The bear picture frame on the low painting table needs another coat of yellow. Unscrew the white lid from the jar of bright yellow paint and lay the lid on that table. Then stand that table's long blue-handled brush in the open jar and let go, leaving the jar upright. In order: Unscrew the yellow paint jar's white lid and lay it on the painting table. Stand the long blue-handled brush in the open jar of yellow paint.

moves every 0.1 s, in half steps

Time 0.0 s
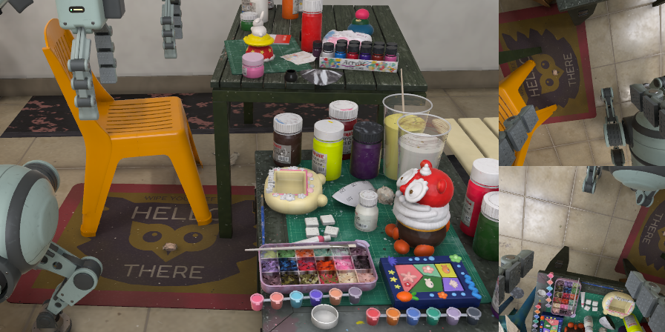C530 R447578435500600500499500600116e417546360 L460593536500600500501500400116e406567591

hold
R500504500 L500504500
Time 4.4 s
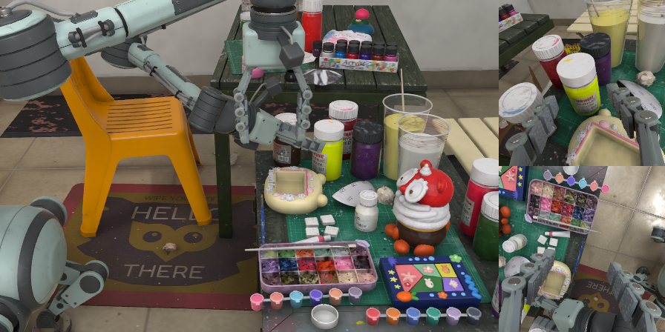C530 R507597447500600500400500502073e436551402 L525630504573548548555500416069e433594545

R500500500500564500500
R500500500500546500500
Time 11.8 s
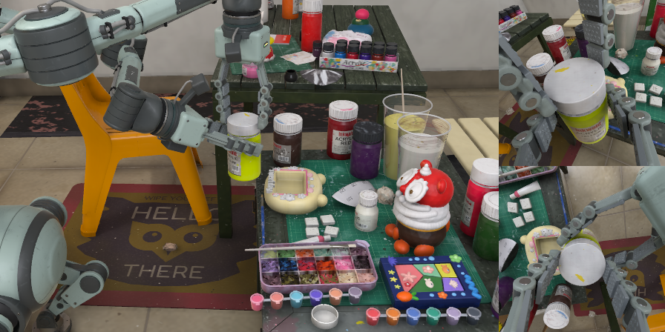C530 R496609486500600500408500539060e439556423 L495622485575549544550500414061e433595542

R500500500500500500490
R500500500500500500490
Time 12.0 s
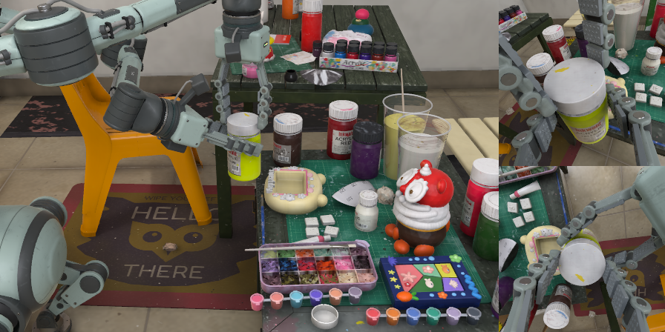C530 R496609486500600500408500539060e439556423 L495622486575549544550500414061e433595542

R500500500500498500500
R500500500500486500500
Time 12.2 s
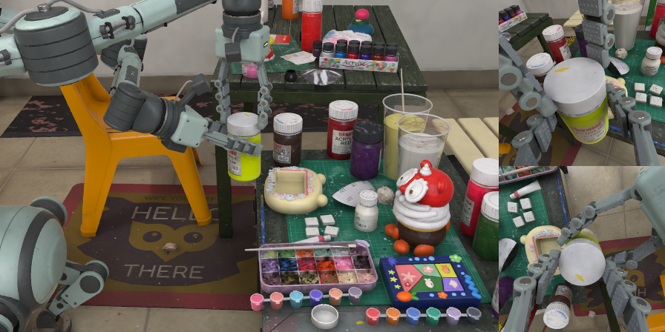C530 R496609486500600500408500538060e439556423 L495622486575549544551500414061e433595542

R500500500500470500500
R499500498500446500500 L499498498499506498500
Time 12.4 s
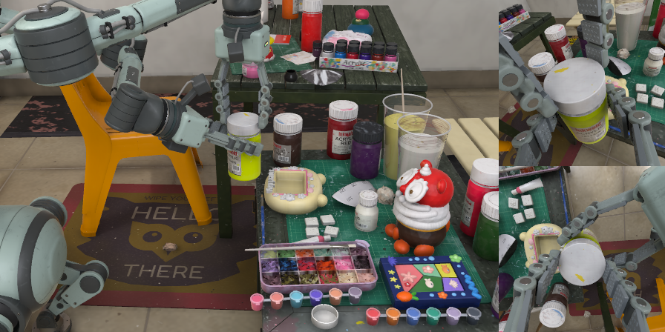C530 R496609486500600500405500531060e439556424 L495622486574549546553500415061e433595541

R499498498500424500500 L499498498499510498500
R500498500500404500500 L500498500500514500500
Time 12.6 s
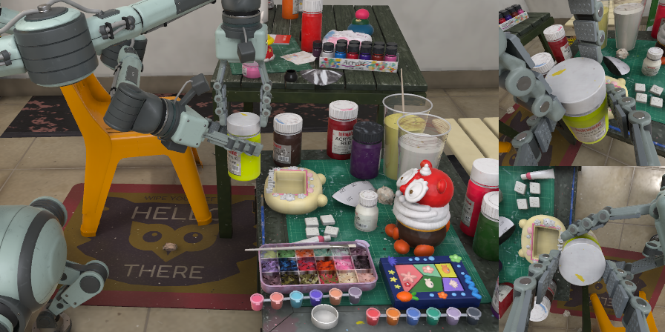C530 R496609486500600500400500504060e439556423 L495622485575549544551500414061e433595542

R500500500500394500500 L500500500500518500500
R498500501500390500500 L498500501502518499500
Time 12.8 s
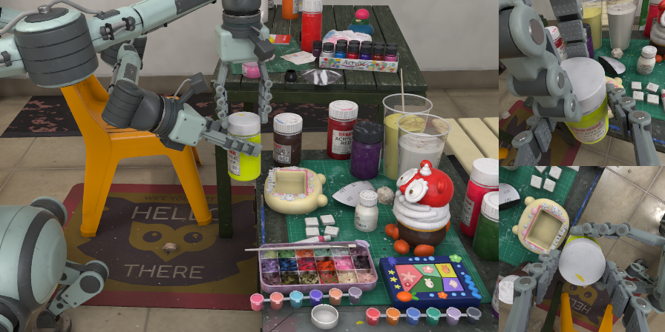C530 R496609486500600500406500465060e439556423 L495622485578549539545500411061e432595545

R500498500500390500500 L498498501502518499500
R500498500500392500500 L500498500500518500500
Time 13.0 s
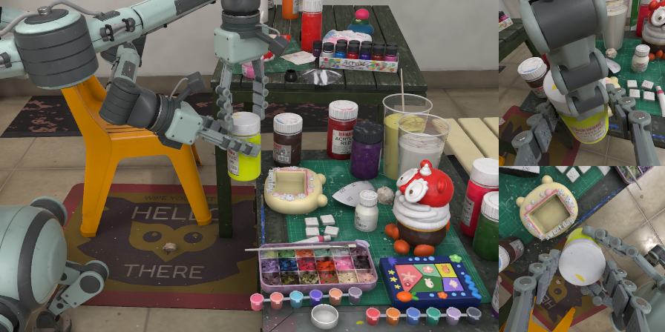C530 R495609486500600500429500430060e439556423 L495622486581549534538500408061e432595549

R500498500500392500500 L500498500500518500500
R500500500500390500500 L499500498502518499500
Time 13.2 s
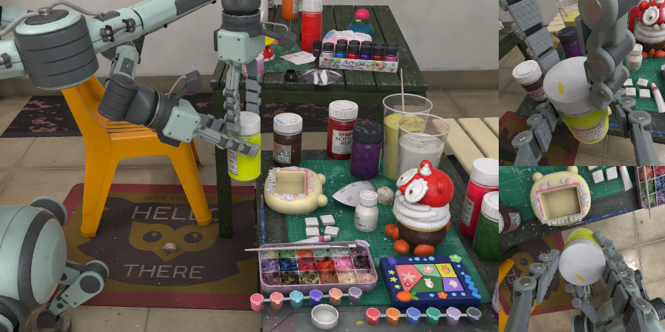C530 R495609486500600501463500407060e439557423 L495622486583549528532500405061e431595553

R500498500499390498500 L499500498502520499500
R500498500499392498500 L499498498502520499500
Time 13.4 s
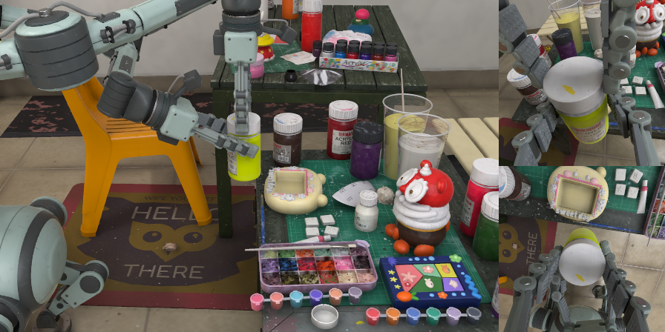C530 R495609486500600501504501400060e439557422 L495622486585548522525500403061e429594556

R501498502499392498500 L498498501501518502500
R501498502497390500500 L498500501501518502500e490488532
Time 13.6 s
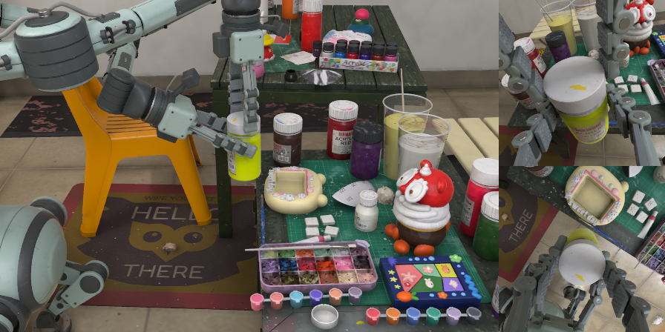C530 R495608486500600501543501410060e439557423 L495622486586548516518500402061e428594560

R501498502499390498500 L497498500502518499500
R500498500499390498500 L497498500502520499500
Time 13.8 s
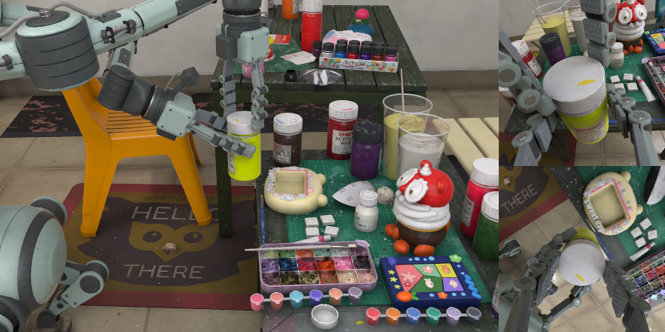C530 R495608486500600500576501435060e439557423 L495622486587548510511500401061e427593564

R500498500499390498500 L499498498501520502500
R501498502499392498500 L497498500501518502500
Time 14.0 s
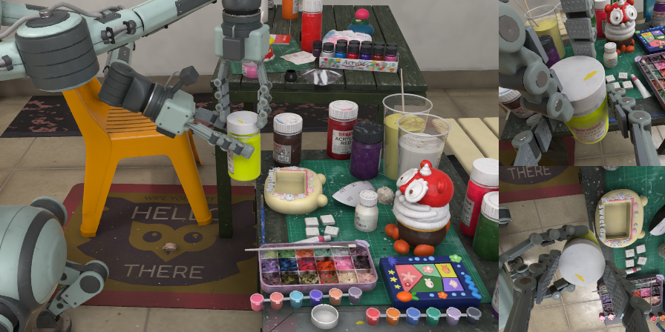C530 R495608486499600500596501472060e439557423 L495622486588548503504500400061e425592568

R501498502499392498500 L497498500503518500500
R501498502500390497500 L500498500502520499500
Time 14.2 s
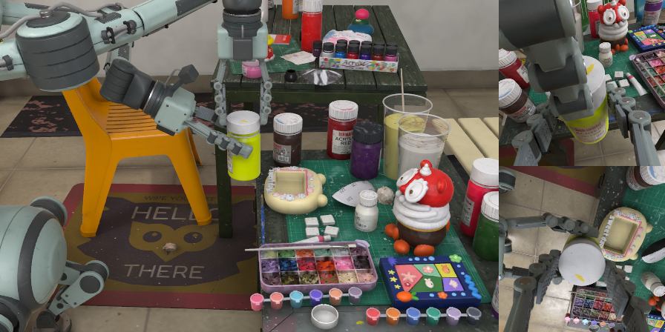C530 R495608486499600500599501512060e439557423 L495622486588548497497500400061e423591571

R500498500500390497500 L499498498500520500500
R500498500499390498500 L497498500501518502500e486484530
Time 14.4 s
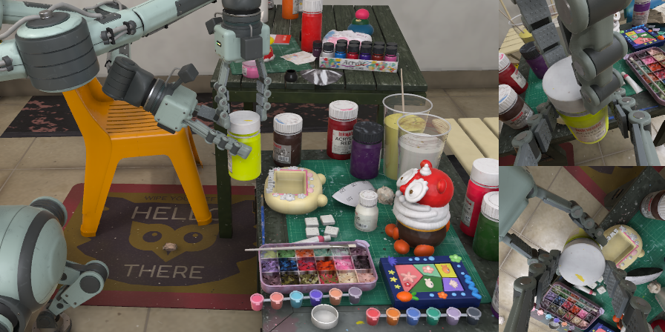C530 R495608486500600500586500552060e439557423 L495622486587548491489500401061e421591574

R501498502499390498500 L498498501501518502500
R501498502502392499500 L498500501500520500500
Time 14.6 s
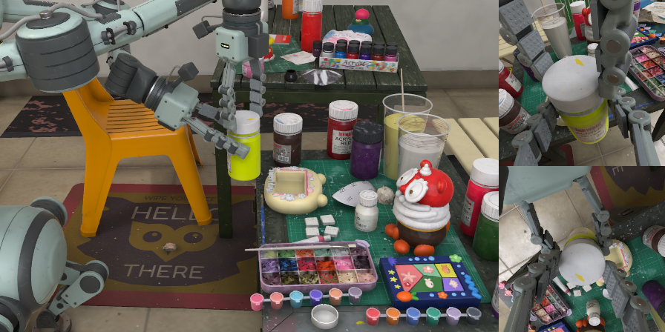C530 R495608486499600500557500582060e439558423 L495622486586548485482501402061e419589577

R501498502499392498500 L497500500500520500500
R500498500499398498500 L499498498500518500500
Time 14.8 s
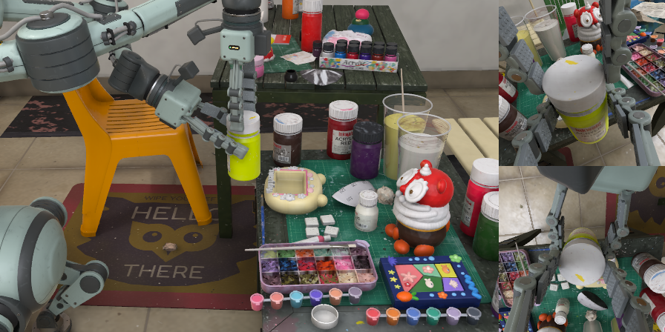C530 R495608486500600500520500598060e439558423 L495622486585548478475501403061e417588581

R500496500500408500500 L500498500500518500500
R501498502500424500500 L498498501500516500500
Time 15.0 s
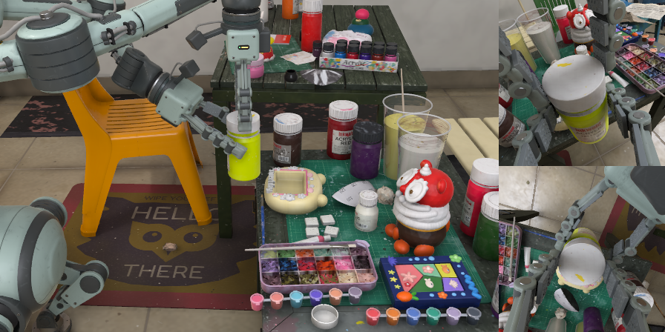C530 R495608486500600500484500599060e439558423 L495622486583549472468500405061e415587583

R501498502500438500500 L498500501500514500500
R500498500500454500500 L500500500500512500500
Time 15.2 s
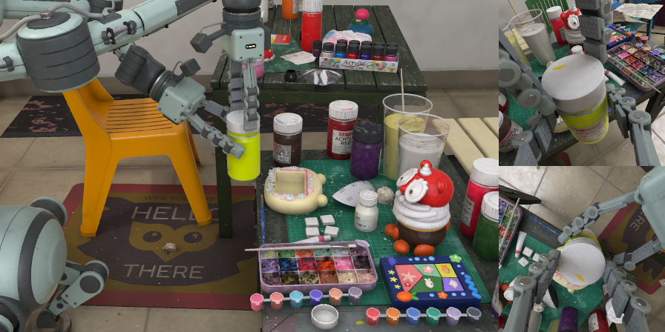C530 R496608486499600500461500592060e439558424 L495622486581549468463500407061e414586585

R500498500502470499500 L500498500500508500500
R500494500502484499500 L498498501
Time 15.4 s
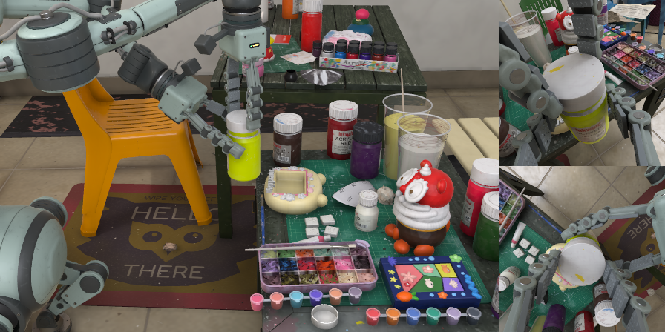C530 R495608486500600500450500587060e439558423 L495622486580549465460500408061e413585586

R500488500
R500478500
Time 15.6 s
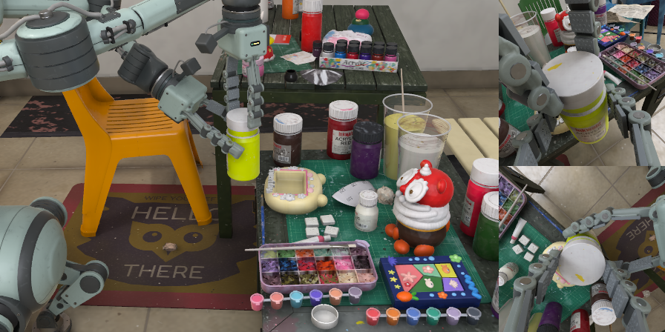C530 R496606486500600500448500585060e439557423 L495622486580549465460500408061e413585586

R500474500
R500484500
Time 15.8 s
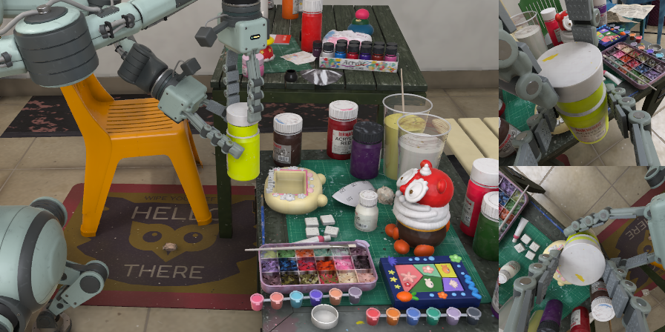C530 R496603486500600501448500585060e439555424 L495622486580549465460500408061e413585586

R500496500
hold
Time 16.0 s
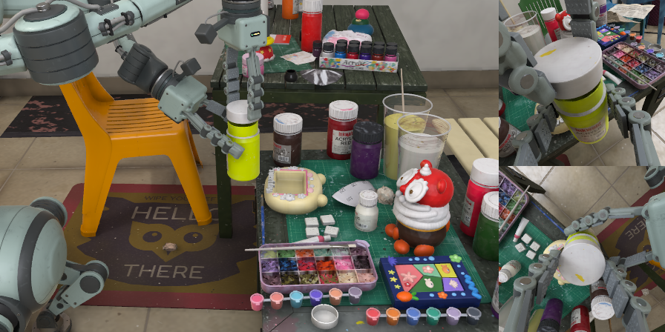C530 R496603486500600501448500585060e439555424 L495622486580549465460500408061e413585586

hold
R502496499500506500500
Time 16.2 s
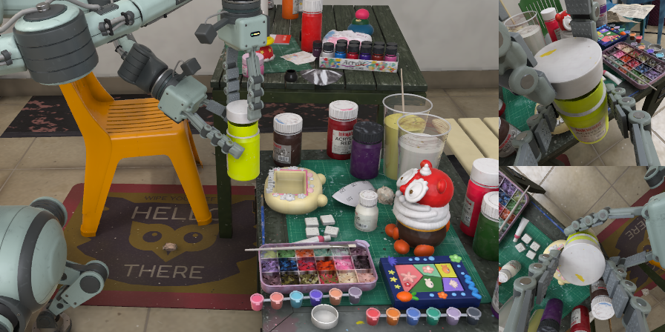C530 R496603486500600501448500586060e439555424 L495622486580549465460500408061e413585586

R503492497500516500500
R505490493500536500500
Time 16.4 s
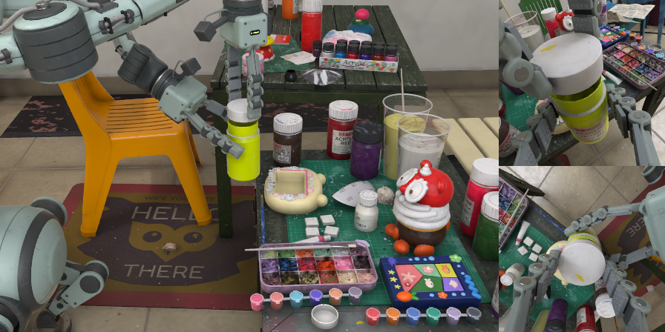C530 R496602486500600501456500590060e439555424 L495622486580549465460500408061e413585586

R508492491500556500500
R513498484500580500500 L505498503499498498500
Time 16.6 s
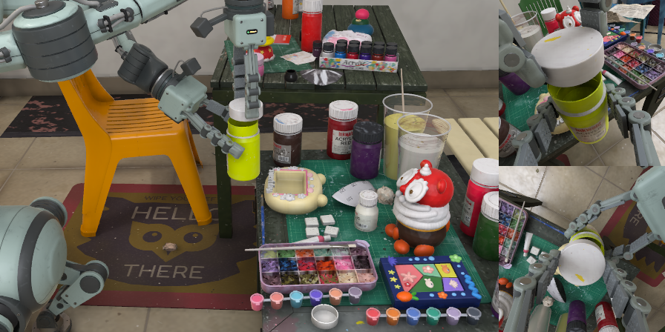C530 R497601485500600501480500598060e439554424 L495622486580549465460500408061e413585586

R516502482498600501500 L511498507499494498500e505494496
R518504480500608500500 L519500510500488500500e511496488
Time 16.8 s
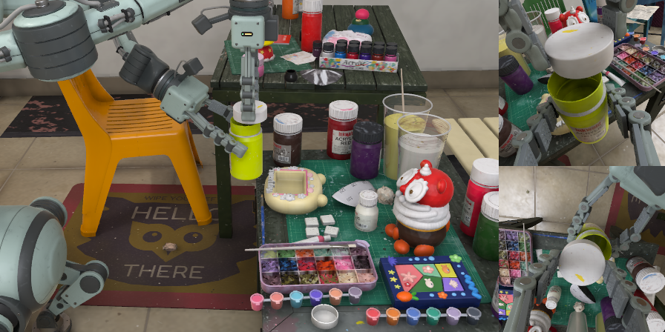C530 R499601482499600500520500598060e439554424 L496622487581548468463500407061e413585586

R519506482500610500500 L525498515500482500500
R519506479500610500500 L534498519500478500500
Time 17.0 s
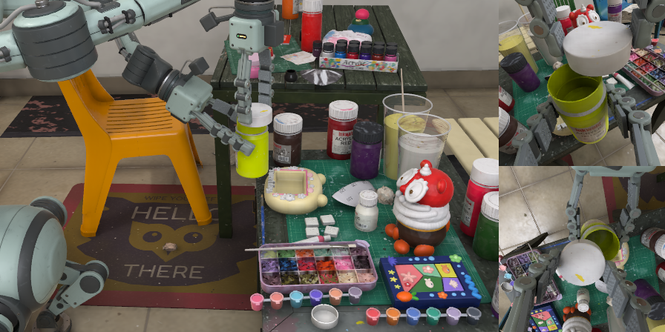C530 R501602480499600500558500581060e439554424 L500622489583548474470500405061e415585584

R518506480500610500500 L537498524500476500500
R518506480499612498500 L540498524500474500500
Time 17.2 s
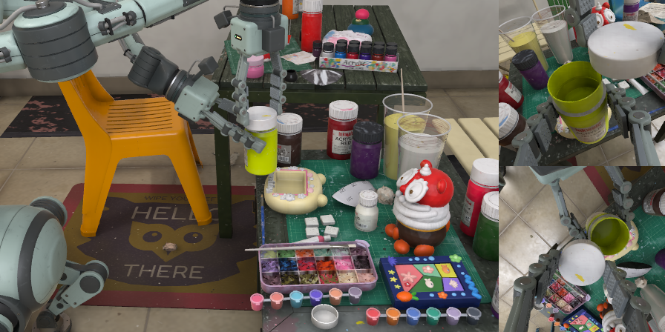C530 R503603478500600500587500550060e439554424 L504622492585549482479500402061e417586581

R518506480500612500500 L542498525500472500500
R519506482500610500500 L540498524500474500500
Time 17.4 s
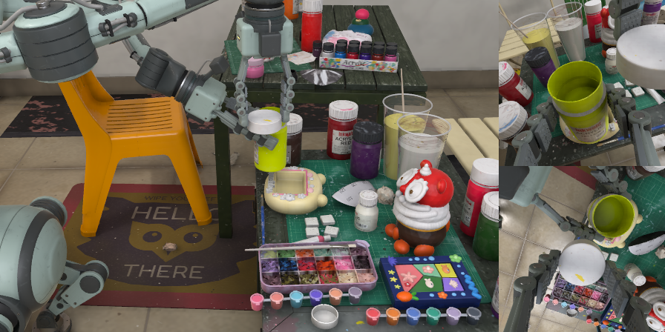C530 R505604476500600500600500510060e439555424 L509622495587549491490500401061e419587578

R519506479500610500500 L540498524500474500500e523500468
R518506480499612498500 L542498525500472497500e523498468
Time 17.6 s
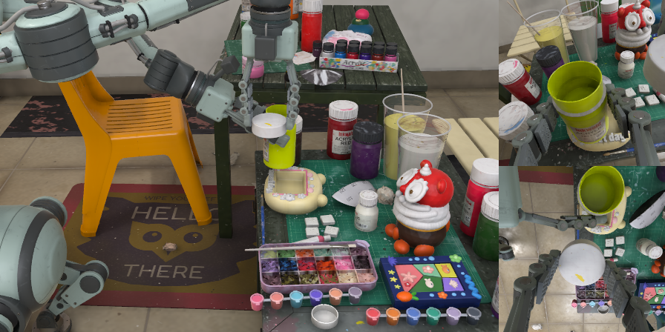C530 R507604474500600500595500468060e439555425 L513622497587549500500500400061e422587575

R518504480499612498500 L542498525500474497500
R519504482500612500500 L539498525500474500500
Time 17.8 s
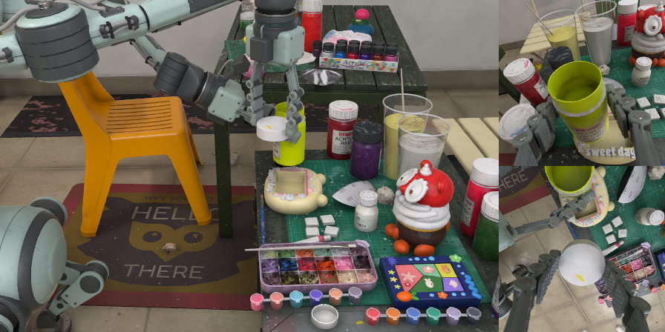C530 R509605472500600500573500431060e439555425 L518622500587548509510500400061e424588571

R520506481502612499500 L539498525500474500500
R518508480499612498500 L540498524500474500500
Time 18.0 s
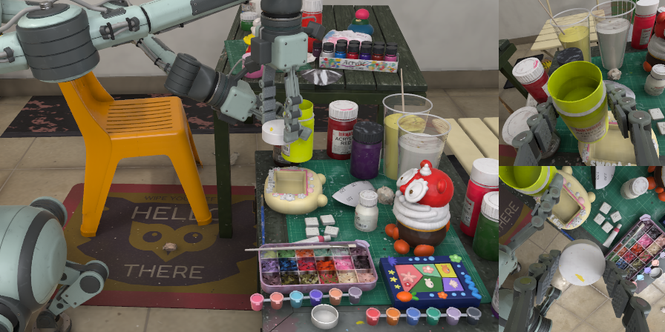C530 R512606469500600500538500407060e439556426 L522622503586549518520500402061e426588567

R516512482499610498500 L540500524500474500500
R514528486500612500500 L540498524500474500500
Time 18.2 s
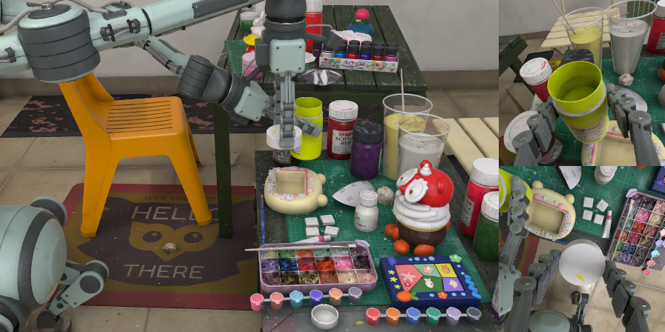C530 R513607468500600500496500400060e439556427 L527622506583549526530500405061e429588562

R511544485500612500500 L540498524500474500500
R508564491500612500500 L539498525500474500500e520492452
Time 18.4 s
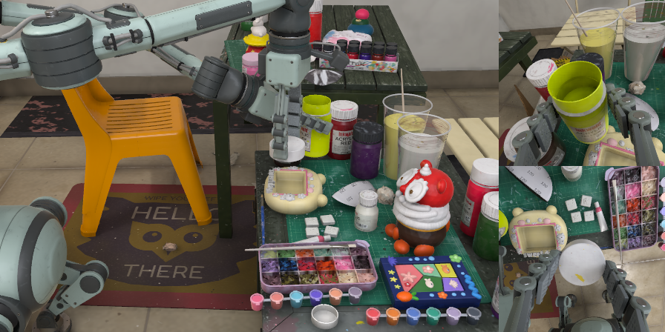C530 R514613466500600500455500411060e439559428 L532622508580549535540500408061e431589557

R506578495500610500500 L536502522500476497500
R503590497500610500500 L531512519500480497500
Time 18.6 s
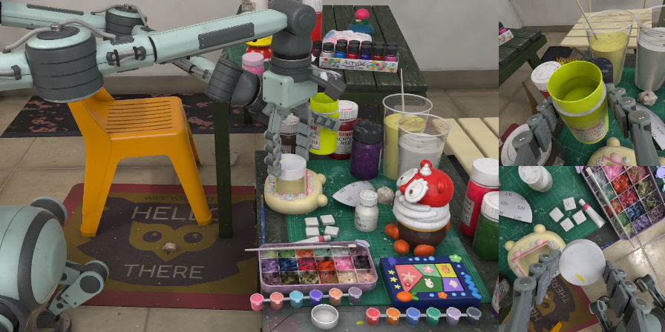C530 R515623466499600500422500437060e439563427 L536623511577549542548500412061e433588551

R503592497499606498500 L523524515500484500500
R502588496500590497500 L513536510500490500500
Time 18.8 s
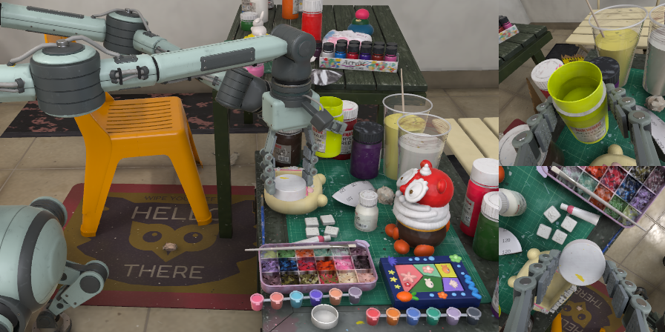C530 R515633465500600499404500471060e439568427 L538626513574549546553500415061e434589547

R502580499502570499500 L507548505
R502568499500546500500 L503552500
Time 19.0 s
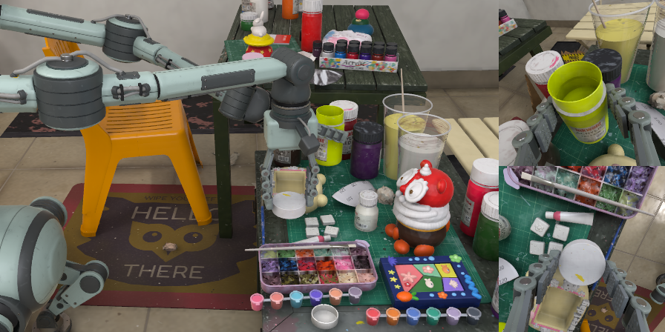C530 R515642465500600500400500494060e439573427 L538632513574549547553500415061e434591545

R500556500500524500500 L500546500
R500540500500510500500 L499532498500500500500e499508493
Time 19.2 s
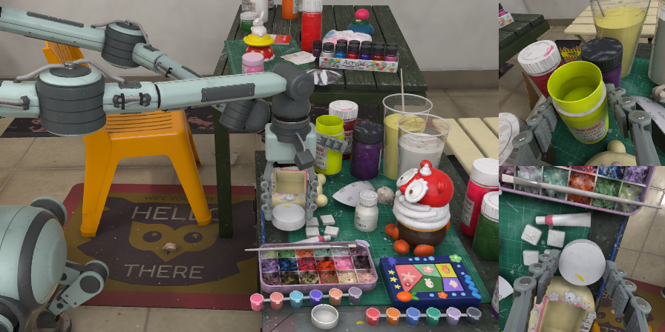C530 R515647465500600500400500501060e439576429 L538636513574549547553500415061e433594544

R500528500 L499522498
R500516500 L500512500
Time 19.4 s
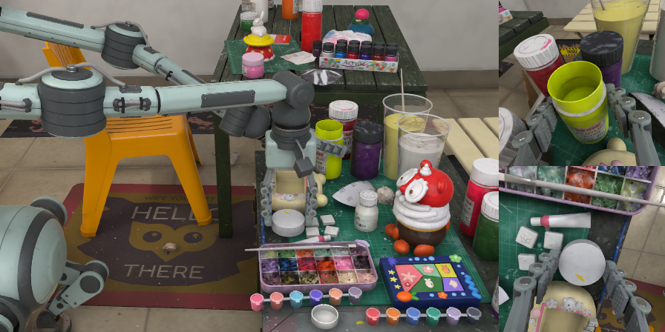C530 R515650465500600500400500501060e438578431 L538639513574549547553500415061e433594543

R502508499500500500515 L500508500500500500514
R500504500500500500510 L500502500500500500509
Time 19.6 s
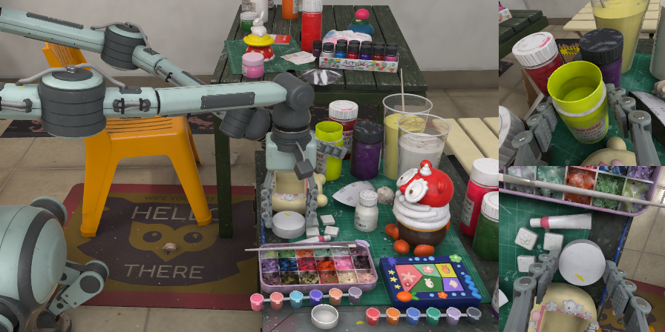C530 R515650465500600500400500502060e438578432 L538639513574548547553500415061e433595543

hold
hold
